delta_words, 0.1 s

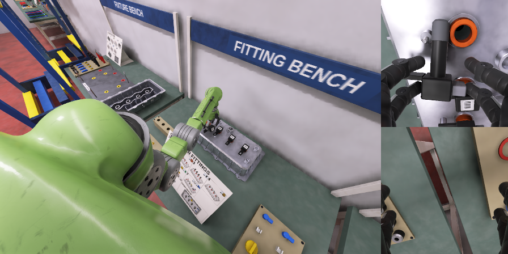R 459 638 -287, 0 100 0, -45 0 89, 126, tips 18 -74 147, 18 74 147, -18 74 147, -18 -74 147. L 139 697 537, 6 100 -8, 79 0 61, 46, tips 18 31 146, 18 -31 147, -18 -34 147, -18 34 147. Base. Head 38 53. Camera 806, 0 80 60, 100 0 0

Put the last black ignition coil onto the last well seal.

R right 0i500500500m500500500 L left 4 up 16 away 7 tipaway 0 open 1t500500500i500499500m500508499r500492498 B500500500 E499500
